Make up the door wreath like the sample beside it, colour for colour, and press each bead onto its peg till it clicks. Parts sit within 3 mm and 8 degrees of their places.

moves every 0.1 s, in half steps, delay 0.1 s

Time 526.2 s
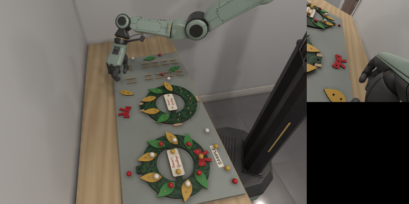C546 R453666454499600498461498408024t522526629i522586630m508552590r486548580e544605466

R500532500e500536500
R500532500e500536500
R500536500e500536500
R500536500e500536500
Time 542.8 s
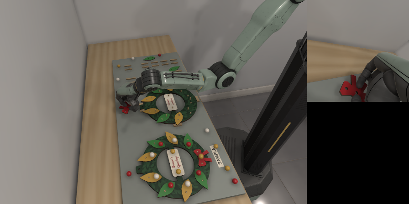C546 R464679413496600503424495564010t522533629i525570632m508554578r486551569e570645428

R514500488502550498500
R514502488500552498500
R514504488500550500500
R512512490500548500500
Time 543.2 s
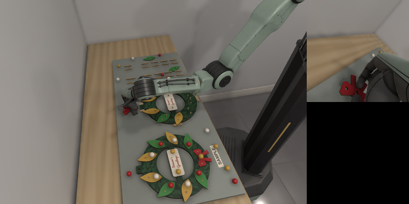C546 R467679411497600505454495589010t522533629i525570632m508554578r486551569e564639420

R510530491500542498500
R509544493500534498500
R507548497500520498500
R502540498
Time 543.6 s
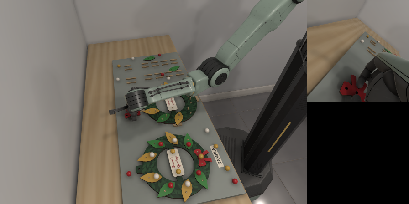C546 R469687409499600506482494598010t522533629i525570632m508554578r486551569e557631415

R502524500
hold
hold
R500502500i500495497m500500501
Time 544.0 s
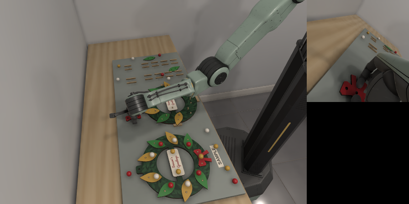C546 R469691409500600506483494598010t522533629i525570632m508554578r486551569e556630415

Rt500500499i499501498m500499505r500499504
Rt501498500i499509499m500498509r500499507
Ri499511499m500499509r500499507
Rt500498500i499510499m500500507r500499506
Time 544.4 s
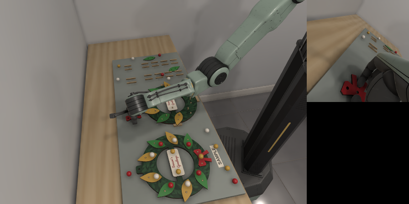C546 R469691409500600506483494598011t522533629i524573631m508552583r486550573e556630415

Ri500504500
Ri500501500
hold
R500486500
R500464500500498500500
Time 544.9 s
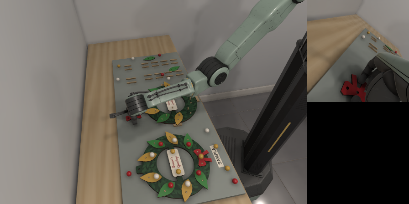C546 R469691409500600506483494598017t522531629i523582631m508552590r486549579e556630415

R500450500500488500500
R498448502500474500500
R498462502500462500500
R498480502500454500500
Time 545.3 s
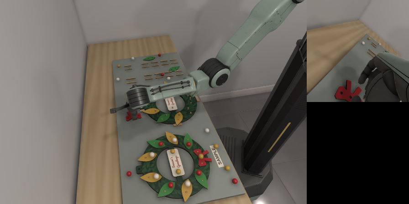C546 R469683408499600505476495597017t522531629i523582631m508552590r486549579e559633416

R498496502500448500500
R496500501500444500500
R495500503500442502500
R497500504500442502500
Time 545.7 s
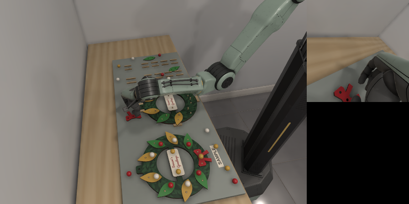C546 R468679409498600505438495578017t522531629i523582631m508552590r486549579e567642422

R498502502500442500500
R498502502500442500500
R496500501498442502500
R495500503498442500500
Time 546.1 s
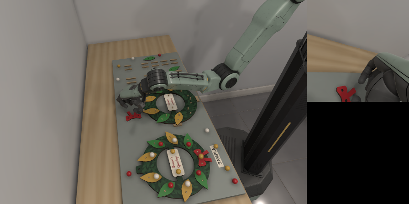C546 R467679409496600504413495548017t522531629i523582631m508552590r486549579e575648429

R495500503500442500500
R495502503498442500500
R497502504498442500500
R496500501498442500500
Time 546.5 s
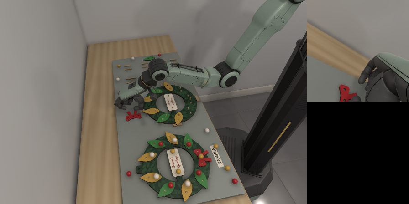C546 R467679409495600502400495505017t522531629i523582631m508552590r486549579e578651436

R496500501498442500500
R495500503498442500500
R495502503498440500500
R496502501500440498500
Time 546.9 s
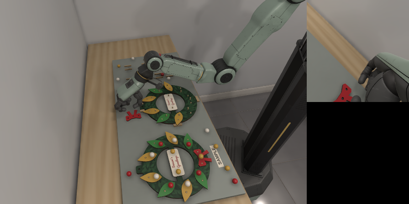C546 R466679410495600499408495461017t522531629i523582631m508552590r486549579e574649441

R496500501500442498500
R496500501498442498500
R495500503498442498500
R493500503498442500500
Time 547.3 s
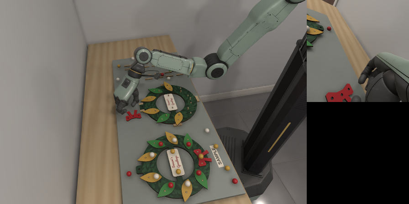C546 R465679410496600497439495421017t522531629i523582631m508552590r486549579e565644444

R493500503500442500500
R496500501500444498500
R496498501500448498500
R496498501500454500500
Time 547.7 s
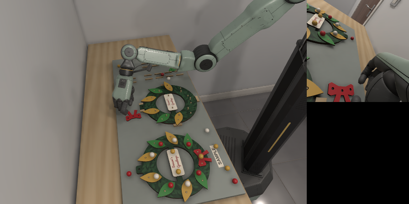C546 R464679410499600495479495402017t522531629i523582631m508552590r486549579e551633446

R498504502500460500500
R498516502500468498500
R498516500500480498500
R500508500500492500500
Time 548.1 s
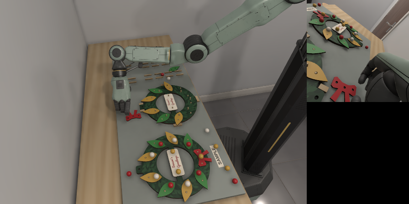C546 R463681411501600495510495401017t522531629i523582631m508552590r486549579e540621446

hold
hold
hold
hold
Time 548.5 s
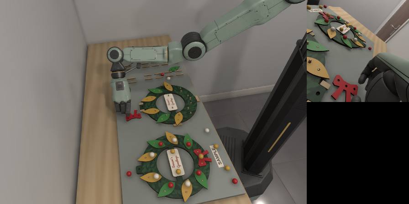C546 R463682411501600495514495401017t522531629i523582631m508552590r486549579e539619446

R512510492500496500500t500498500i499501500
R524520488500490500500i499502500
R524528490500490500500
R513528492500492500500i500501500
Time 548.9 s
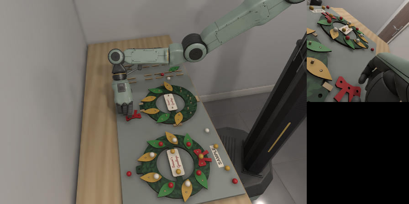C546 R466684409501600495517495402019t522529629i523583631m508552590r486549579e540621445

R507528495
R500524500
R500518502
R500514500
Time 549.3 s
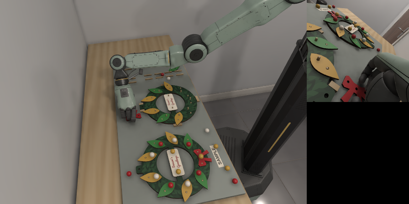C546 R467690408502600495521495402020t522529629i523584631m508552590r486549579e540620444

R500508500
Rt500499501
R500508498500500500500
hold
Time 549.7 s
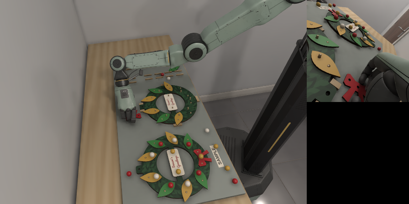C546 R467691408501600495521495402020t522529628i523584631m508552590r486549579e539619444

Rt500501501i500498500
Rt500504501i501495500
hold
Ri501495500
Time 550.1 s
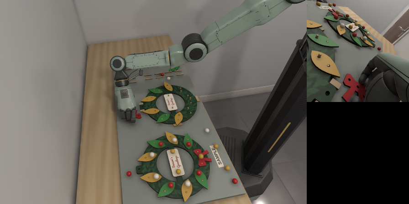C546 R467691408501600495521495402018t523529628i523582630m508552590r486549579e539620444

R502508498i500495500
Rt499503500i500495500
Rt499504500i500495500
Rt500505500i500501500
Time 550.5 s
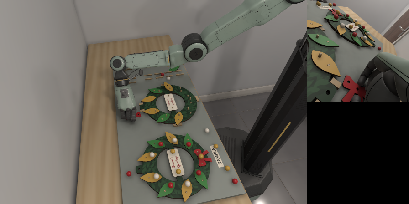C546 R467691409501600495521495402014t523531628i523576631m508552590r486549579e539620444

Rt500505500
Rt500505500
Rt500505500
hold
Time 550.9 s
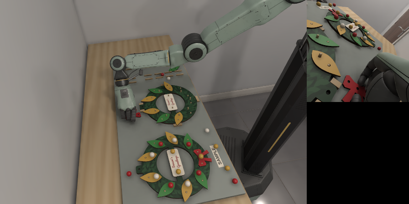C546 R467691409501600495521495402011t522534628i523577631m508552590r486549579e539620444

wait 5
Rt500501500
Rt500503499i500497499m500500498r500500499
Ri500496498m500499496r500500496
hold
Rm500500496r500500496
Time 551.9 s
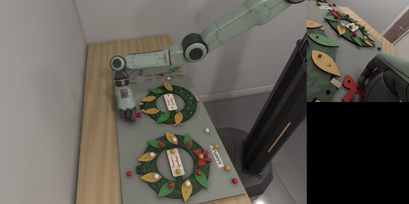C546 R467692409501600495521495402011t522534628i523578630m508552587r486549577e539620444

Rm500500496r500500497
Rm500500496r500500497
Rm500500496r500501497
R503504496
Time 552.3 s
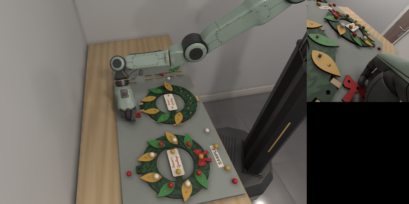C546 R467692409501600495521495402011t522534628i523577630m508551582r486549573e539620444

R503482496m500501497r500501498
R501458496
R500444500m500501498r500501498
R502448500t500504499m500501499
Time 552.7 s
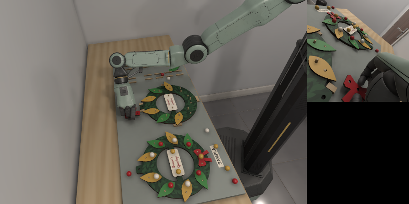C546 R467687408501600495521495402010t522535628i524576630m508552579r486550570e541621444

R502468500
R500490500
hold
hold
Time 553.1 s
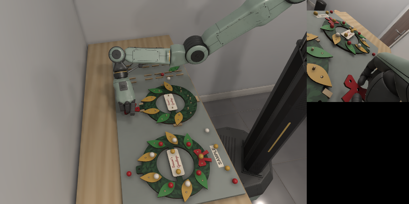C546 R467680408501600495521495402010t522536629i524576630m508553578r486551569e541622444

B499500500
B492500500
B478500500
B465500500
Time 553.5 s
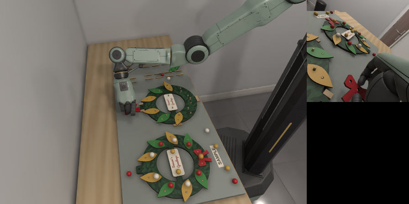C546 R469680408502600495521495402010t522536629i524576630m508553578r486551569e542622444

B457500500
B457500500
B463500500
B475500500
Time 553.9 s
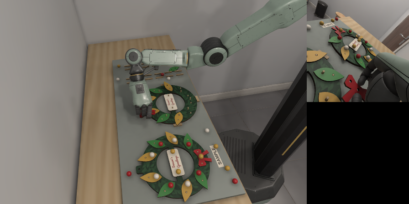C546 R486679402501600495521495402010t522536629i524576630m508553578r486551569e559622439

B490500500
hold
hold
hold
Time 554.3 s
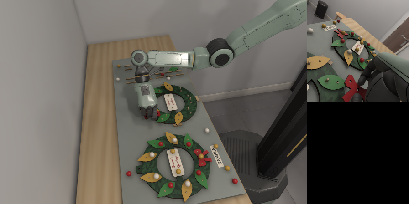C546 R491680401501600495521495402010t522536629i524576630m508553578r486551569e565622437

hold
hold
hold
hold
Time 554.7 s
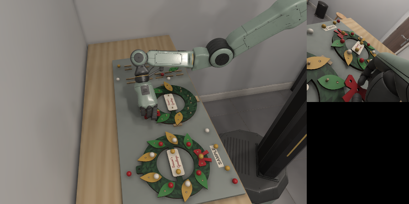C546 R491680401501600495521495402010t522536629i524576630m508553578r486551569e565622437

hold
hold
R513496508500512500500
R524494516500524500500
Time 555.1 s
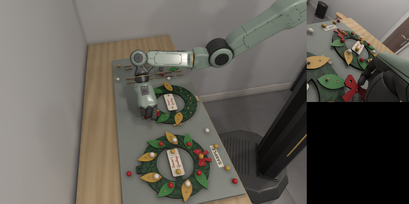C546 R491680401501600495519495402010t522536629i524576630m508553578r486551569e565622437

R533496522500528500500
R537496524500532500500
R540500527500538500500
R542500527500540500500
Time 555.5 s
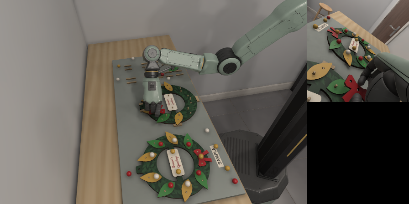C546 R498679405500600495500495400010t522536629i524576630m508553578r486551569e577635440

R548502530500544500500
R549502534500548500500
R555502537500552500500
R558500540500556500500
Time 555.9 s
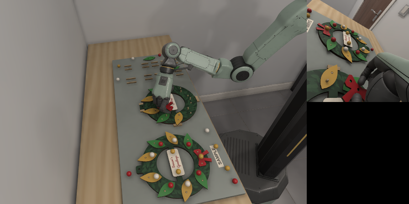C546 R509679413497600495462495408010t522536629i524576630m508553578r486551569e596649442

R560500540500556500500
R561502538500556498500
R560502540500558498500
R560502540502558500500
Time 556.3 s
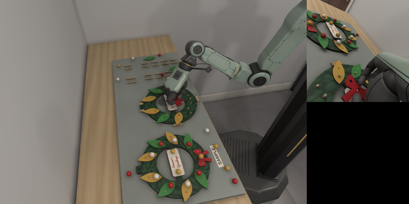C546 R522679422496600496426495433010t522536629i524576630m508553578r486551569e619658443

R560502540502558500500
R561502538502556498500
R555506535502552498500
R545514532502546498500
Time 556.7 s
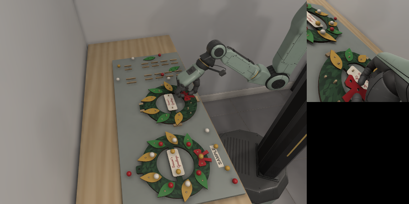C546 R534679430495600498406495467010t522536629i524576630m508553578r486551569e641661441

R531526521502530498500
R516536511502516500500
R506528503
hold
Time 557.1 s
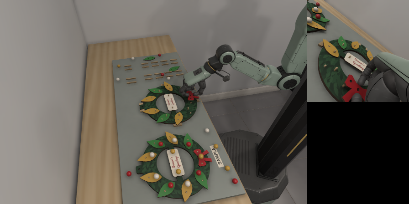C546 R542684435495600500400495492010t522536629i524576630m508553578r486551569e653661440

hold
hold
hold
R498500498507492497500
R499500496511484496500
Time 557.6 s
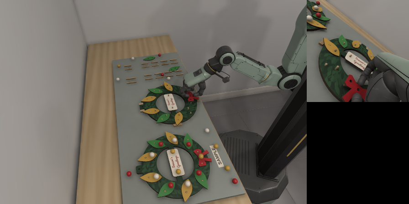C546 R542685435495600501401495491010t522536629i524576630m508553578r486551569e654661440

R499498496512482498500
R499498496512484498500
R501500496508490499500
hold
